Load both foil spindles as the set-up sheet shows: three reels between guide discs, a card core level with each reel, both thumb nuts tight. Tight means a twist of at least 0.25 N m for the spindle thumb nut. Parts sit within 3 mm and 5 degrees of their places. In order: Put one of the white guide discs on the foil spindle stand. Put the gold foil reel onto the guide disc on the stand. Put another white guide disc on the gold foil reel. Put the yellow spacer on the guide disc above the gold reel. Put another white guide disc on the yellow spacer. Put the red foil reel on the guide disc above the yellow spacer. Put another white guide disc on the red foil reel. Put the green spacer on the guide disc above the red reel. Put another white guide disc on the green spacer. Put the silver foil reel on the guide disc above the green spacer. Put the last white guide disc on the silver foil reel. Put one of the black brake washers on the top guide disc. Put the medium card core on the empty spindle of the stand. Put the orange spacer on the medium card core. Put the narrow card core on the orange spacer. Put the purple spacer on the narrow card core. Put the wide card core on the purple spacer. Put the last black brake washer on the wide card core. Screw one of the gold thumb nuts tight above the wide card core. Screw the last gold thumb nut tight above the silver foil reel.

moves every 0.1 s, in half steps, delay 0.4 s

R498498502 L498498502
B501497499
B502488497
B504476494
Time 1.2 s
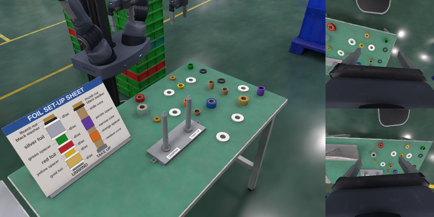C539 R452624548500600500557500582110e380579576 L516647614500600500557500582110e482579684

B506464491
B508453488
B509444485
B510438484
B510436483
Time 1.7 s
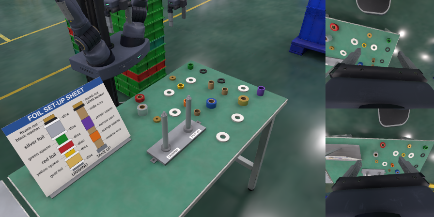C539 R448623542500600500558500581110e377579572 L513647607500600500558500581110e480579679

B510435483
B510435483
B510439484
B509444485
L500500502 B508453488
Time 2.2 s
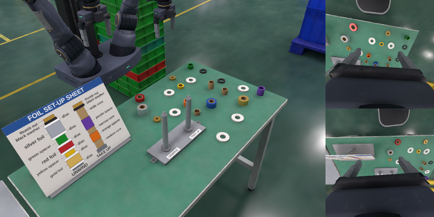C539 R427624511500600500563500578110e360579547 L496647572500600500563500578110e468579648

B506464491
B504476494
B502488496
hold
hold
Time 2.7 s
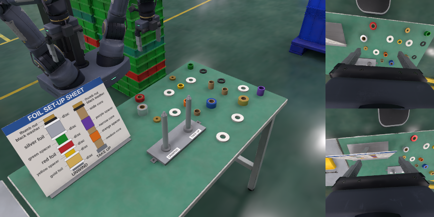C539 R407624484500600501567499574110e340579523 L478647542500600500567500574110e454579618

hold
hold
hold
hold
hold
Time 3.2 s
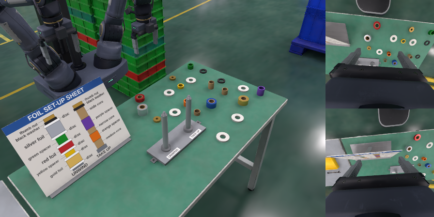C539 R404623481500600500568500574110e336579518 L476647538500600500567500574110e451579612

hold
L496502496498500502500
L491506489494498505500
L482512478489498507500
L475516466483496512500
L468518455478494518500e518508498
L463520445474490523500e524510500
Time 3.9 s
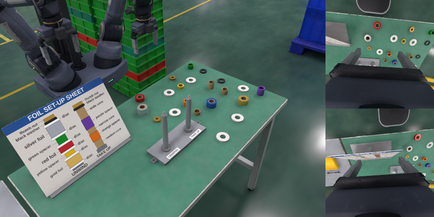C539 R404624481500600500568500574110e336579518 L475647537499600500568501574110e451579611

L456518438470486525500e524510500
L451510430467482529500e524510500
L451504426463478534500e528512501
L454496422459470538500e530514503
L462484421460464542500e533518507
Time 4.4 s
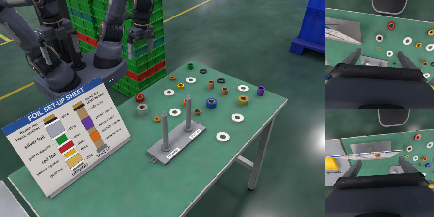C539 R404624481500600500568500574110e336579518 L469652527487598484562521575110e454581611

L475474422460456546500e537520509
L491466427462450550500e539522512
L510462437465444552500e540522516
L532462451469438553500e540526520
L553466465475432555500e541528526
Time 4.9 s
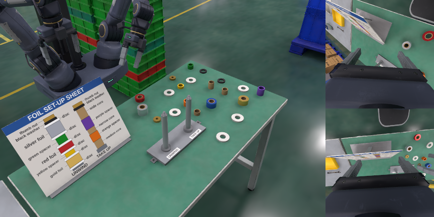C539 R404624481500600500568500574110e336579518 L457652507467579449532560573110e461584611

L571474481481428556500
L582488500485426556500
L590504522491424555500
L590520542497428553500e534532539
L586534558503430550500e530532541
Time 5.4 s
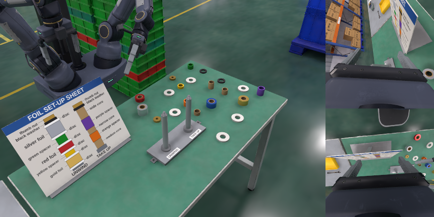C539 R404624481500600500568500574110e336579518 L462644491475545414464578551110e471590615

L579546575508432547500e526532542
L567554588514434545500e520530542
L551554594516438543500e516528541
L537554597516442541500e514528539
L525548596516446539500e512526537
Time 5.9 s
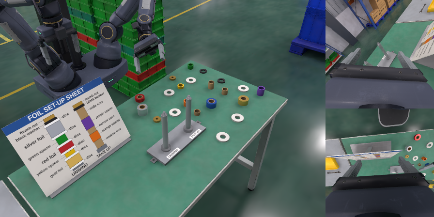C539 R404624481500600500568500574110e336579518 L484646498517538409412547503110e480597625

L515540591515452535500e509524533
L506534586515456531500e507520529
L499528576515464527500e504518526
L494524569514468525500e504516524
L493518557512474519500e502512518
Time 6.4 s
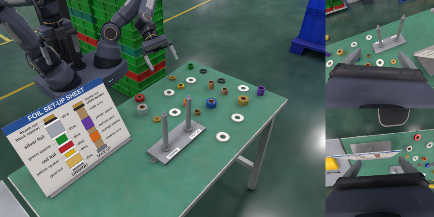C539 R404624481500600500568500574110e336579518 L498660522542561433411514457110e484605636

L492512547509480513500e502510516
L493506533507488509500e501506510
L496504518505492506500e503504506
L497502508
hold
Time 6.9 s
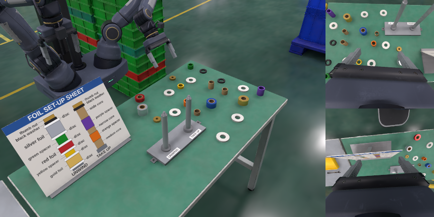C539 R404624481500600500568500574110e336579518 L498668542543579456428501431110e485609644

L498496500500500500500
hold
L500500500500500500464
L498510502498496498500
L499524506496492498500
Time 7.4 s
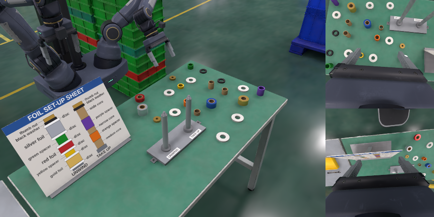C539 R404624481500600500568500574110e336579518 L497669546542582462433500426110e485610645

L497552510495482494500
L497578514493474493500e523512462
L498594516493468489500e543534446
L496602520493466489500e558556430
L492600523495468488500e559570424
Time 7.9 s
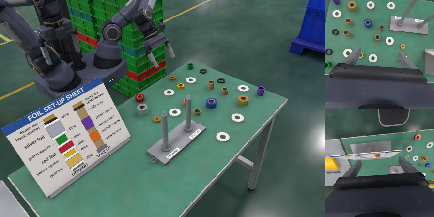C539 R404624481500600500568500574110e336579518 L497671547544581462435500424106e485610645

L490598525495468490500e557582422
L490586525495472490500e546584431
L492572523497478492500
L498552516500486496500
L503536510500492498500
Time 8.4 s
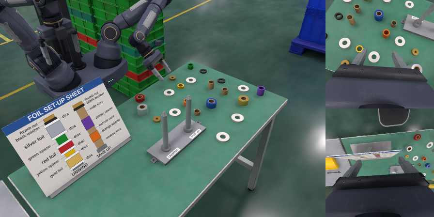C539 R404623481500600500568500574110e336579518 L497696551560575472457500410074e496621630

L505518506
L502508502
hold
L498500500
hold
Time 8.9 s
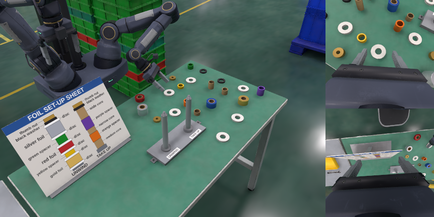C539 R404624481500600500568500574110e336579518 L496713556568571481473500404074e504637618

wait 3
L498498502
hold
L498496502
hold
hold
L498500500
hold
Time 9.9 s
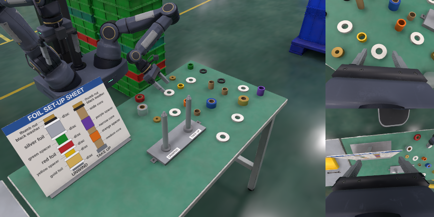C539 R404624481500600500568500574110e336579518 L496714556568571481474500404074e504638618

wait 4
L512516499
L524532498
L526538496
L522532496
L512518497
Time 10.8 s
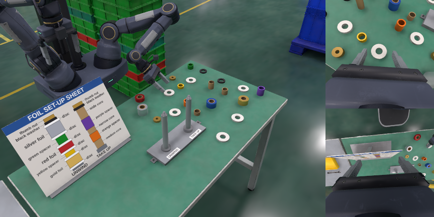C539 R404624481500600500568500574110e336579518 L496714556568571481474500404074e504638618

hold
hold
L498498500500500500476
hold
hold
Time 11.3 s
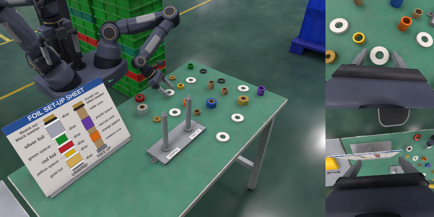C539 R404624481500600500568500574110e336579518 L502722555568571481474500403074e505643619

hold
hold
hold
L498496500
L500482496500502500493
L499466486500504498504
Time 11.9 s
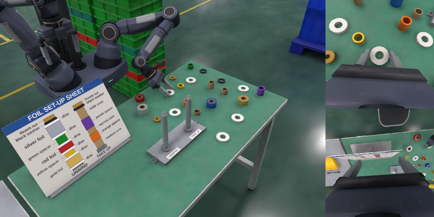C539 R404624481500600500568500574110e336579518 L502722555568571481474500404056e505643619

L496446460500510498500
L496432436500516500500e488454481
L496426418500520500500e488456477
L496430412500522500500e489464473
L495434408500522500500
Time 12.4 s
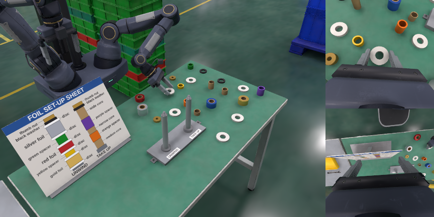C539 R404624481500600500568500574110e336579518 L502718552568570480472500404055e504640619

L495436406500524500500
L493436404498524500500
L493436404498524500500
L493438406498522500500e490490463
L493440406498522500500e492496459
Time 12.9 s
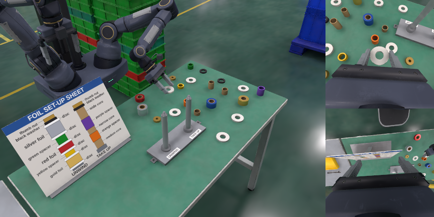C539 R404624481500600500568500574110e336579518 L501700530563571468455500411055e501630612

L495440404500524500500e490496455
L495440402500524498500e489498451
L493446404498524500500e487502449
L493448400498524500500e487508443
L493452400498524500500e484514439
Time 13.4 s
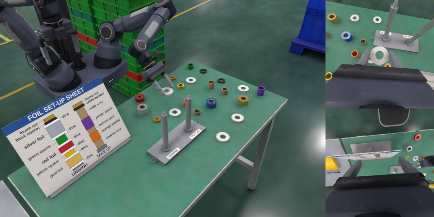C539 R404623481500600500568500574110e336579518 L499684504555571455437500422055e498625602

L492458398498524500500e482518433
L494464396500526498500e477522428
L494472398500526498500
L494480410498522500500
L495488424498520500500
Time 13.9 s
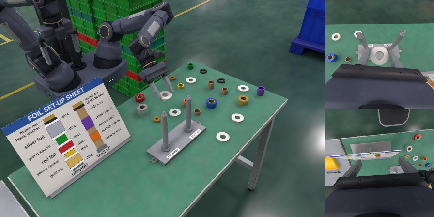C539 R404624481500600500568500574110e336579518 L498670478543571445422500438055e494626587

L495496446498514498500
L497504468498508498500
L499504488
L500500496500502500500
hold
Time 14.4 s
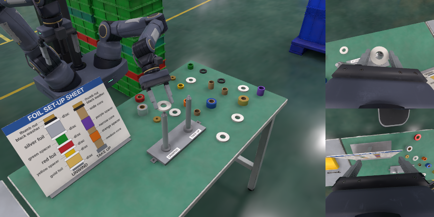C539 R404624481500600500568500574110e336579518 L496665453531571437410500456055e487632569

hold
hold
hold
hold
L500498504
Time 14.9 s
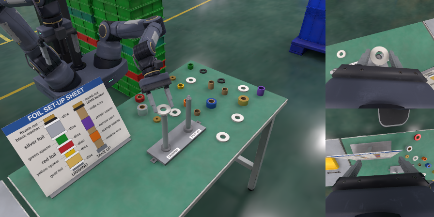C539 R404624481500600500568500574110e336579518 L496666450530571436409500458055e485634565

hold
L500498504
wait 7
L500508502
L502520502
L502528504
L500534504
L498548502
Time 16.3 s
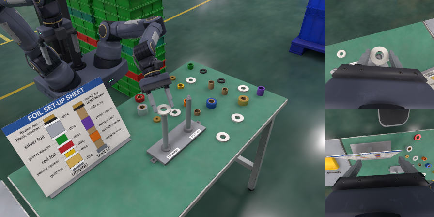C539 R404624481500600500568500574110e336579518 L496666450530571436409500458055e485634566

L498562502
L500574502
L500580502e510546499
L498584502
L500582502
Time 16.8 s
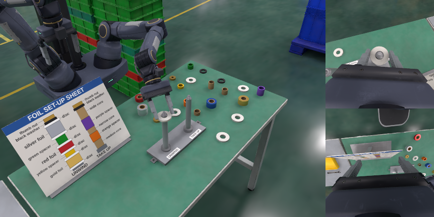C539 R404624481500600500568500574110e336579518 L496676450530571436409500458055e487637566

L498582504
L500582504
L498580502
L500572502
L500550502
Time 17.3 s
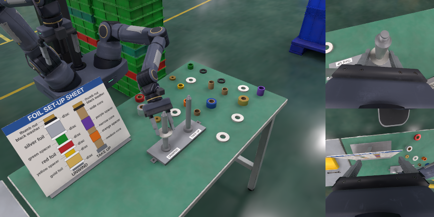C539 R404624481500600500568500574110e336579518 L496698450530571436409500458055e489648566

L498530502500500500519
L498512502
hold
hold
hold
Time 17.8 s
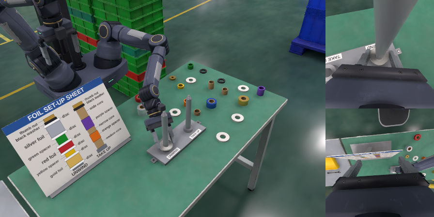C539 R404624481500600500568500574110e336579518 L496716450530571436409500458055e489657564

L500498502
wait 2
L496492518
L495486537498496500500
L504478566498490498500e533480549
L514474585498482498494e538480565
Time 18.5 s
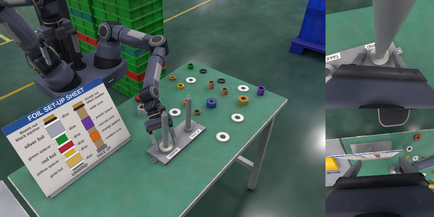C539 R404624481500600500568500574110e336579518 L496717450530571436409500458074e489658564

L531472599496476498500
L546476600496474498500
L557482595496474496500
L565486592496472496500
L572488586498474496500
